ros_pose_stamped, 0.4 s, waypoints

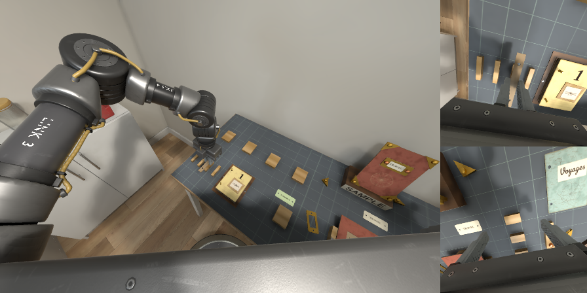R 119 -701 78, 0 1 -100, -66 -75 0, 110. L 480 25 59, 0 0 -100, -65 -76 0, 15. Base. Camera 125 -5 608, 62 -4 -79, -6 -100 0
right_pose: {position: {x: 0.1189, y: -0.7009, z: 0.0778}, orientation: {x: -0.937, y: 0.350, z: 0.001, w: 0.003}}
right_gripper: {position: 0.1100}
left_pose: {position: {x: 0.4795, y: 0.0250, z: 0.0592}, orientation: {x: -0.938, y: 0.345, z: 0.000, w: 0.001}}
left_gripper: {position: 0.0153}
base: {forward: 0.0000, left: 0.0000, turn_left: 0.000}

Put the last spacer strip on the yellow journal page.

right_pose: {position: {x: 0.0803, y: -0.8040, z: 0.0741}, orientation: {x: -0.937, y: 0.350, z: 0.002, w: 0.000}}
left_pose: {position: {x: 0.4424, y: -0.0182, z: 0.0560}, orientation: {x: -0.938, y: 0.346, z: 0.001, w: 0.001}}
left_gripper: {position: 0.0114}
base: {forward: -0.0002, left: 0.0000, turn_left: 0.000}
